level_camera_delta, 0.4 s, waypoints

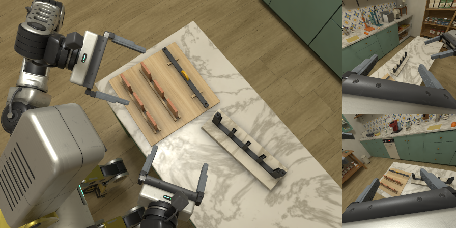R 14 688 111, 27 41 87, 94 7 -33, 110. L -91 613 288, 90 40 -18, -31 29 -91, 110. Base. Camera 1117, -1 95 31, 100 1 0

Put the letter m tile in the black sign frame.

R500500500500500500500 L499500500 B500500634
